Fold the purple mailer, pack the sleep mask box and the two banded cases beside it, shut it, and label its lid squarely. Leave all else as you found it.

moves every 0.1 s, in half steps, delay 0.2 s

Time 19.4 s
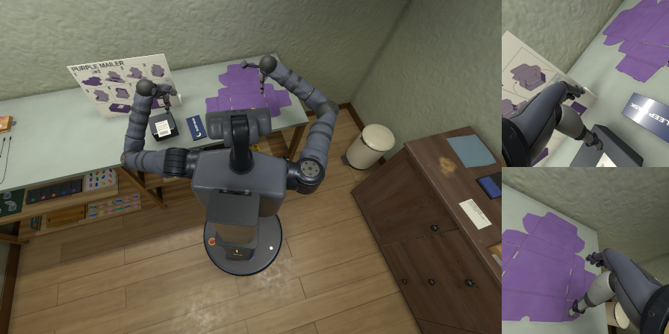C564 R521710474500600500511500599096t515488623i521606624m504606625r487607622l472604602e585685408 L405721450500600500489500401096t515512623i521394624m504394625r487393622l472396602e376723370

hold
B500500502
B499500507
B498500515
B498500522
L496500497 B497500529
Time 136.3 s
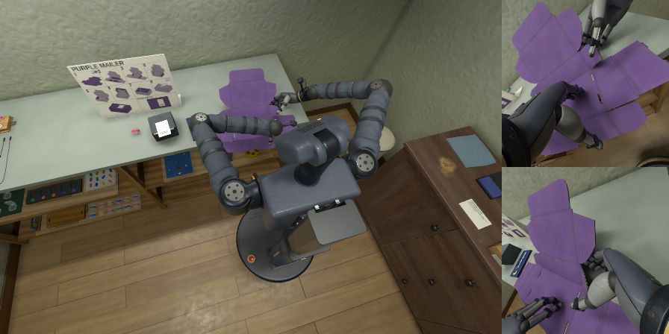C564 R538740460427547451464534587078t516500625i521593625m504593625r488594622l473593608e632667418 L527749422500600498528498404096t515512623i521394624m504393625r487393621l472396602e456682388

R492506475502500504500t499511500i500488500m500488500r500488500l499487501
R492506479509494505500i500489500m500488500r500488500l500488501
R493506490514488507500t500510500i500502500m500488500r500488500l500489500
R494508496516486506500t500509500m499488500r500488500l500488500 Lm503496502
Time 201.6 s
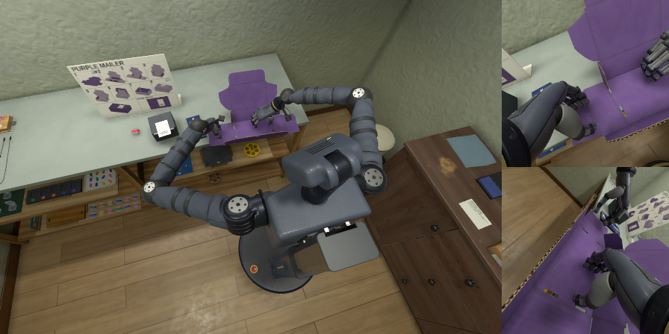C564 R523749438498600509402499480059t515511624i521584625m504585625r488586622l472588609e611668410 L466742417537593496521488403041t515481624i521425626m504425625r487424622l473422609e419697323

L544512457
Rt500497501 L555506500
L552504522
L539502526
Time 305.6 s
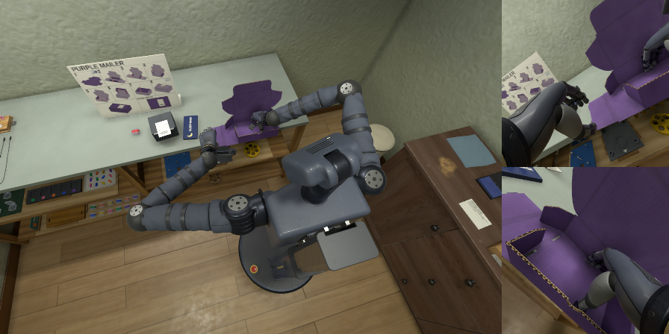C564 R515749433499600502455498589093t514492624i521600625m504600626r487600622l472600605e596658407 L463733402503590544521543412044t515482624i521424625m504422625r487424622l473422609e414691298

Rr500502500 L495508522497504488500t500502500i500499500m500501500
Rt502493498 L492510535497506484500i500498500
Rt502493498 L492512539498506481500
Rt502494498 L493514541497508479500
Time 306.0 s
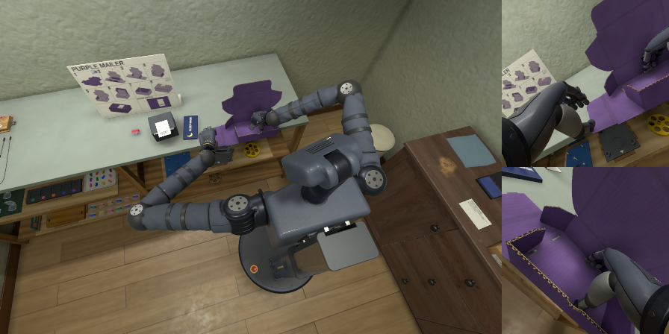C564 R515749433499600502455498589093t514492624i521600625m504601626r488601622l472600605e596658407 L462735405509590543521540411037t515478624i521427625m504425625r487424622l473422609e414691299

Rm499506498 L491514546496508478500
L492516553495508476500
Rt502494499 L495520555498508477500
L502524559500508478500
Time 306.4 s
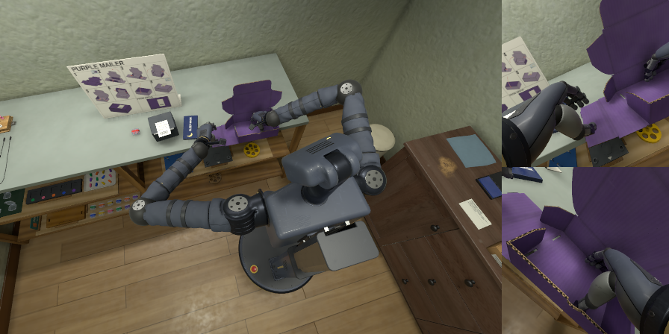C564 R515749433499600502454498589093t515493624i521600625m504601626r488601622l472600605e596658407 L461738415526588539522534409042t515482624i521425625m504425625r487424622l473422609e414692303

Rr500500499 L509530560501506479500
L520530557505506482500
Rm500505499 L537524540505506482500
Rt502495498 L546514522504504485500
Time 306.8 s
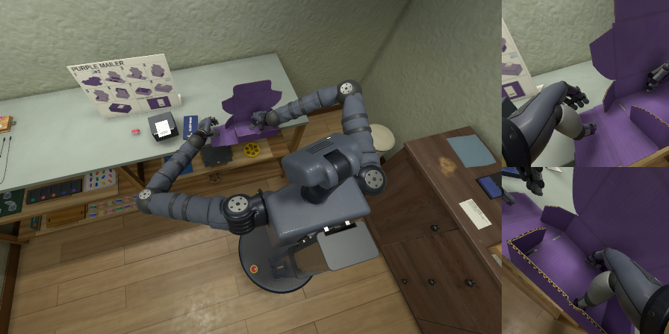C564 R515749433499600501454498589093t515493624i521600625m504601625r488601621l472600605e596658407 L463743428542583537522530407042t515482624i521425625m504425625r487424622l473422609e416695313

Rr500501501 L543506506
L536502492e505518502
Rm499504500 L528500480
Rr500499500 L523500474
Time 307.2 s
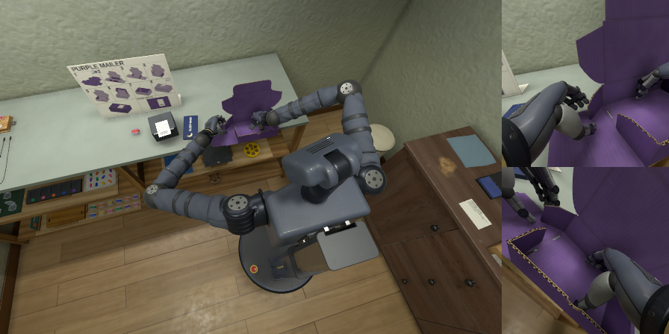C564 R515749433499600501454498589092t515493624i521600625m504601625r488601621l472600605e596658407 L472746432550578538522531407042t515482624i521425625m504425625r487424622l473422609e419701320

L525500473
L532500478
Rt502495499m500504499 L536500487
L538500495
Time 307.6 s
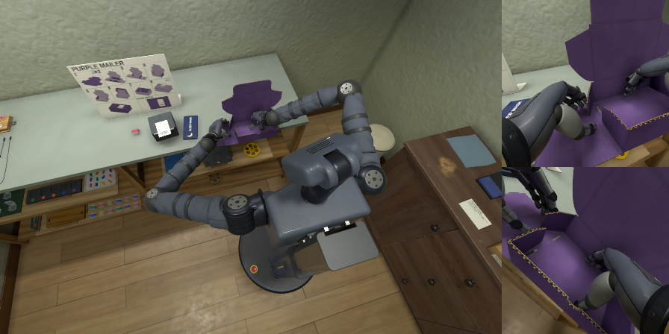C564 R515749433499600502454498589092t515493624i521600625m504601626r488601622l472600605e596658407 L478745426550578538522531408042t515482624i521425625m504425625r487424622l473422609e419704317

Rt502496499 L535500503
Rm500503499 L528500507
L519500507
Rt501496500 L504500503i501501500
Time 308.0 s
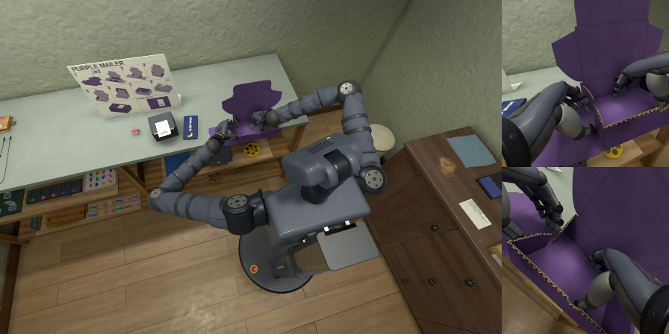C564 R515749433499600502454498589092t515493624i521600625m504601625r488600622l472600605e596658407 L485745426550578538522531407042t515482624i521424625m504425625r487424622l473422609e421708319

Rt501497500 L482500495
Rm499503500 L463500493499498503500
L452498501497496512500
Rt501498499 L447496501494494520500
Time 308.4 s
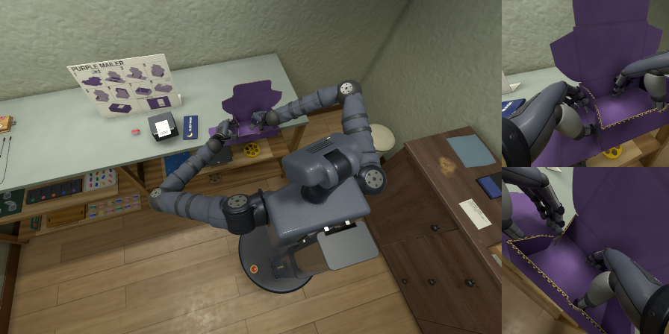C564 R515749433499600501454498589092t515493624i521600625m504600625r488600622l472600605e596658407 L484745425550578538522531407041t515482624i522426625m504425625r487424622l473422609e421709319

L438488481493490528500i499499500
L442486468493490528500e483464468
Rt501498500 L467490478e489474481
hold
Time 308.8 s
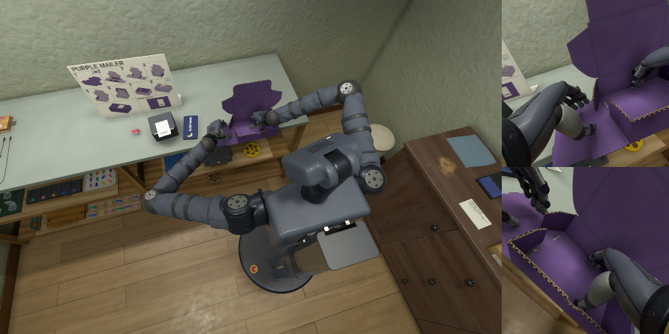C564 R515749433499600501454498589092t515493624i521600625m504601625r488600622l472600605e596658407 L470743422532587537523531408042t515482624i521425625m504425625r487424622l473422609e417701313

Rm500502500
L501500502
Rm500502500
Rt500498499 L500500500501502502500t500498500i500502500m500503500r500503500l500502500
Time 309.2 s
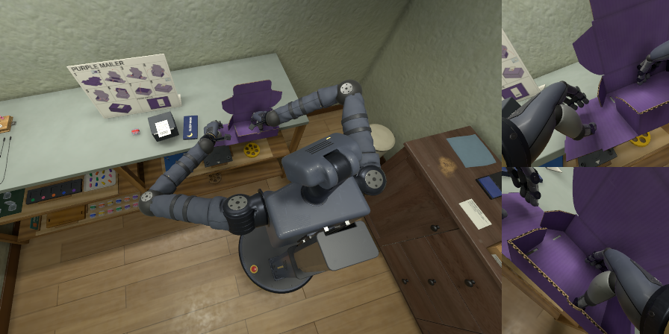C564 R515749433499600501454498589092t516493625i521600625m504601625r488600622l472600605e596658407 L469743421530588536522531407042t515482624i521425625m504425625r487424622l473422609e417699313

Rm500501500 L499498498501512506500t500489500i500510500m500511500r500511500l500510500
L498496496500524513500t500488500i500511500m500512500r500512500l500511500
L498494496501530515500t500489500i500511500m500510500r500511500l500511500
L499494494501532515500t500497500i500505500l500505500
L499494494501532515500t500497500i500504500l500504500
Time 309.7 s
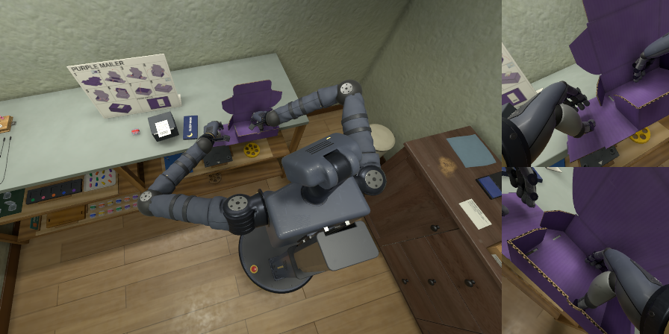C564 R515749433499600501454498589092t515493624i521600625m504601625r488600622l472600605e596658407 L468743420529590534512532406025t515473624i521433625m504434626r487433622l473430609e416697313

L497492495501532517500t500498499m500501499
L499492494501532517500t501486496i500508498m500505499l500501500
Rm500501500 L499494494501532517500t500498500i500502500m500501500
L500494496501534515500t501490497i500505498m500503499
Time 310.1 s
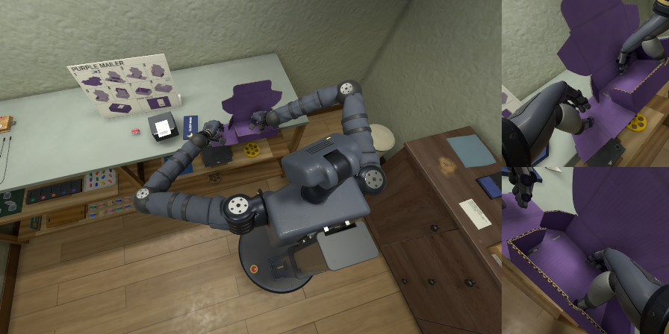C564 R515749433499600501455498589092t515493624i521600625m504601625r488600622l472600605e596658407 L468741419525593528486532406014t516468624i521439625m504439625r487439622l473437609e415691313

Rt500499500 L500494496501534515500t499506502i500496501m500498500
Rt499499500 L499494494501532517500
L499494494501532517500e502496508
Rm499500500 L499498498501534511500
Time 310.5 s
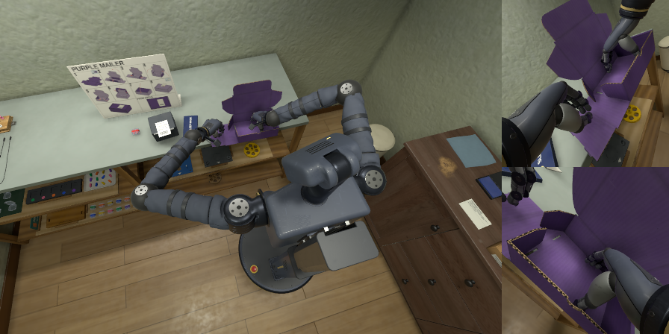C564 R515749433499600501455498589092t515493624i521600625m504601625r488600622l472600605e596658407 L468740418520595523460530413002t516460622i521444624m504442624r487439622l473437609e415687315

L502504504500536504500
L501508506499536503500
L502508508501536502500
Rm501500500 L502508510500536500500
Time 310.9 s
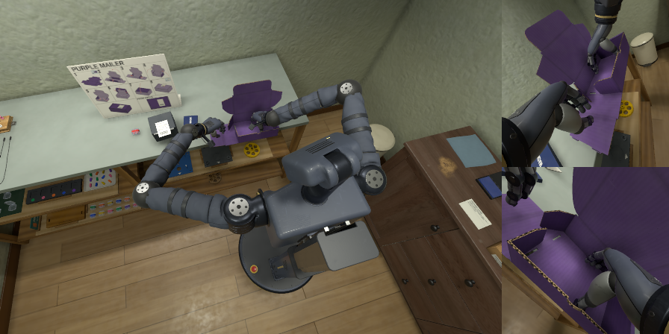C564 R515749433499600501455498589092t515493624i521600625m504601625r488600622l472600605e596658407 L467740417518597519437526427012t515467624i521440625m504440625r487439622l473437609e416688318

L502510510500536500500e514512540
L500510509500536500500
L500508509500536500500
L502510508500536500500
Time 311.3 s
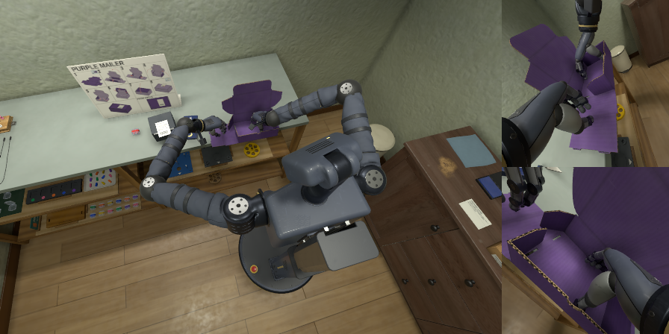C564 R515749433499600502455498589092t515493624i521600625m504600625r488600622l472600605e596658407 L468742418522597514419526447012t515467624i521440625m504440625r487439622l473437609e419692325

Rt500500499 L502510510500536500500
Rt500500499 L519510511503524496500
Rt500501500m500499500 L541510512502508490500
Rt500500501 L555510514502500486500
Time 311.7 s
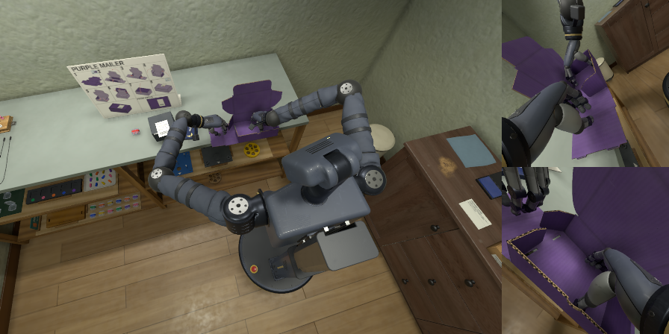C564 R515749433499600502455498589092t515493624i521600625m504600625r488600622l472600605e596658407 L468744420525597508408526471012t515467624i521440625m504440625r487439622l473437609e424695335

L559508516505500482500e514518515
L556510515506500480500
R500502500 L551508518507498477500m499500501r500499500
L549506519506500484500
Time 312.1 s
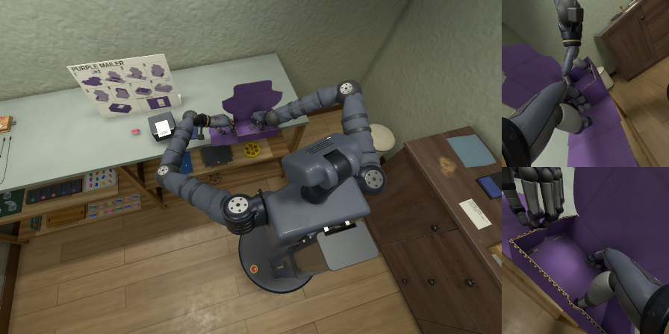C564 R515749433499600501455498589092t515493625i521600625m504600625r488600622l472600605e596658407 L479745423535593509410536476012t515467624i521440625m504440625r487440622l473437609e427700340

L543502520501500493500
L533498522
Rt500500499 L521500521
L510500517
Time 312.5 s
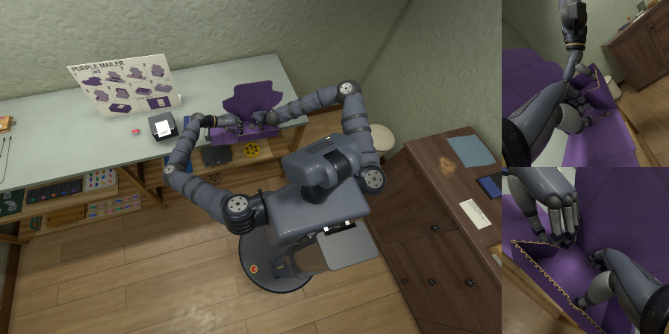C564 R515749433499600501455498589091t515493625i521600625m504600625r488600622l472600605e596658407 L490746427546588512415547477012t515467624i521440625m503440626r487439622l473437609e431705343

L502500510
Rm500500501 L498500505l499499500
hold
hold
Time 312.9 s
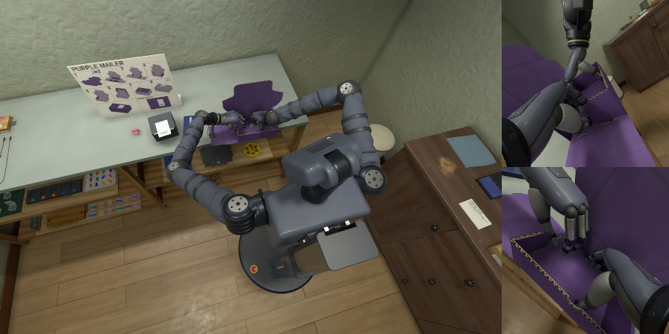C564 R515749433499600501455498589091t515493624i521600625m504600625r488600622l472600605e596658407 L493746431546588512415547476012t515467624i521440625m503440626r487439622l473437609e434706347

hold
hold
Rt500500501 Ll499500500
hold
hold
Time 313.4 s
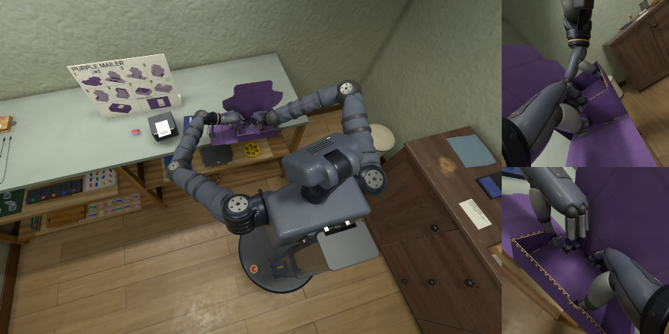C564 R515749433499600502455498589091t515494624i521600625m504600626r488600622l472600605e596658407 L493746431546588512415547476012t515467624i521440625m503440626r487439622l473437609e434706347

Rm500500499 L502492495
L501482488
L499464485e482480486
L497450484e480470485
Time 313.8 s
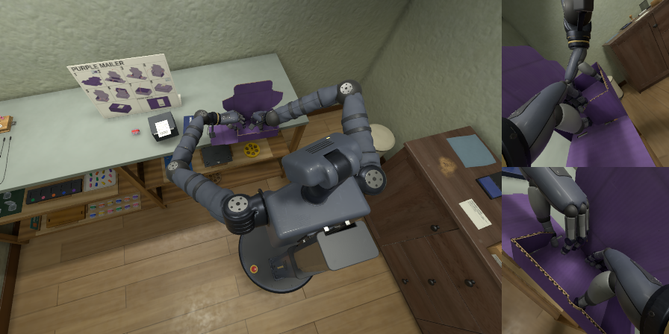C564 R515749433499600501455498589091t515494625i521600625m504600625r488600622l472600605e596658407 L493745430546588512415547476013t514467624i521440625m503440626r487439622l473437609e434705346

Rt502500499 L495442485t502499500e481470487
L490442487e482470484
Rm499501501 L474450479500488500500
L457464470500474500500
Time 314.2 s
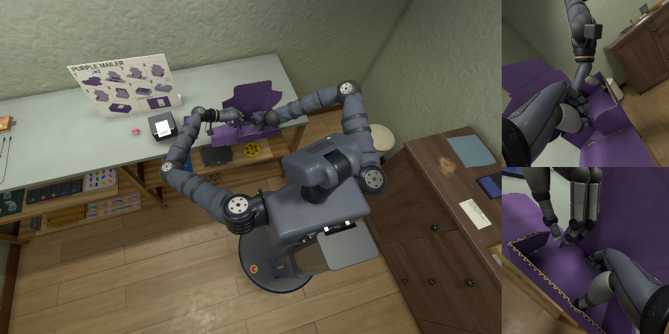C564 R515749433499600501454498589091t514493624i521600625m504600625r488600622l472600605e596658407 L492734427545588512415547476012t515467624i521440625m503440626r487439622l472437609e430700343

L463480473500478500500
L486494489500490500500
Rt501500501 L500500500
hold
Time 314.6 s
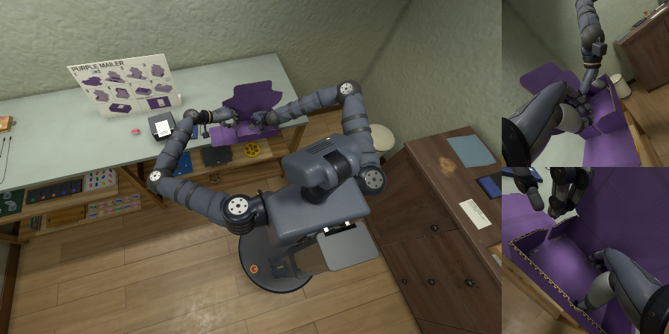C564 R515749433499600502454498589091t515494624i521600625m503600626r488600622l472600605e596658407 L485727422543588519419547465012t515467624i521440625m503440626r487439622l472437609e422695333

Rt499500500
Rt499500500 Le503512501
Le507532501
Rt499500500 Le512544501
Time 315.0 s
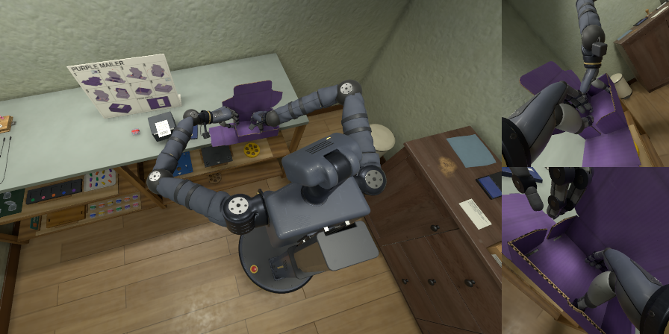C564 R515749433499600502454498589091t516494624i521600625m504600626r488600622l472600605e596658407 L485727422543588519419547465012t515467624i521440625m503440626r487439622l472437609e422695332

Le513546500
Rm500501500 L499500503e516548501
Le518546505
Le520546504
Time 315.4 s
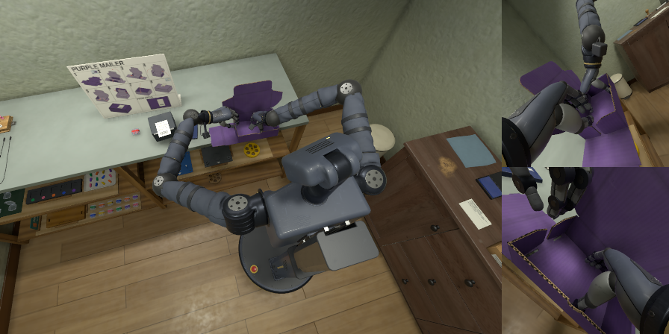C564 R515749433499600502455498589091t515494624i521600625m504600626r488600622l472600605e596658407 L485728422543588519419547465012t515467624i521440625m503440626r487439622l472437609e424703332

Le524548504
Le528548507
Le530548508
Rt499499500 Le536550510
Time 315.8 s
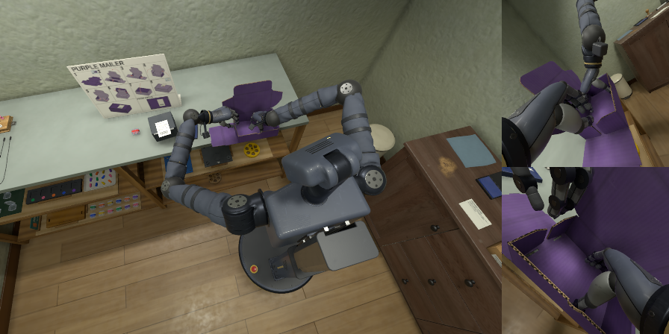C564 R515749433499600501455498589091t515494624i521600625m504600625r488600622l472600605e596658407 L485727422543588519419547465012t515467624i521440625m503440626r487439622l472437609e429714333

Le539548512
Lt500501500i500499500m501499499r500499500l500499500e542544513
Rt499500500m500501500 L494506492500490500500t500510500i500490500m501490499r500491500l500490500e523540489
L486512480502474499500t500518500i500482500m500482500r500483500l499487501
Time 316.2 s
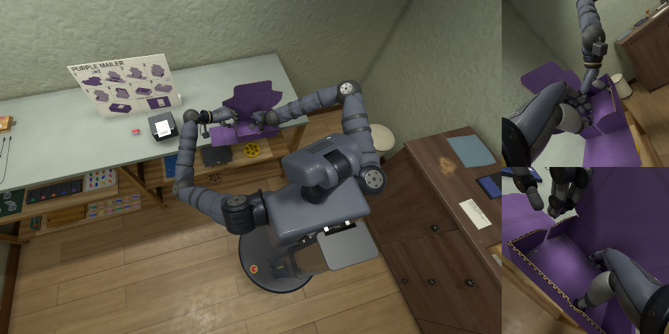C564 R515749433499600501455498589092t515493624i521600625m504600625r488600622l472600605e596658407 L485728422543588519419547465012t515467624i521440625m503440626r487439622l472437609e436724335

L483514473504466498500t500524500i500476500m500482501r500476500l499477500
L483514473504464498500t500526500i500475500m500479501r500480501l499478498
L483514473504464498500t500527499i500478500m500475500r500476500l501481495
L483514473504464498500t500520498i500481498m500476499r500482499l502487494
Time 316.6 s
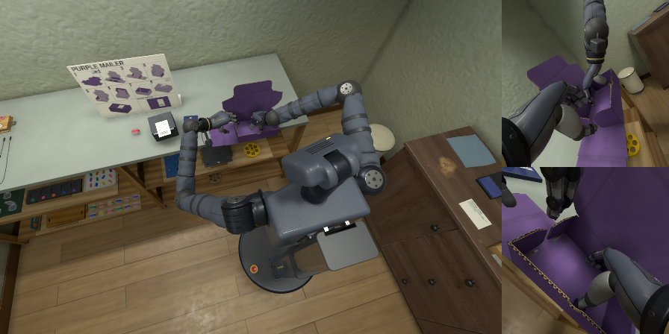C564 R515749433499600501455498589092t515493624i521600625m504600625r488600622l472600605e596658407 L482730418539587528428548451053t515488625i521418626m504421626r487418622l471416610e437732327

L483516473502464499500t500511498r500487499l501491496
L483516475502464499500r500493499l500493496
L483514475504466498500l499494497
L483514475504466498500
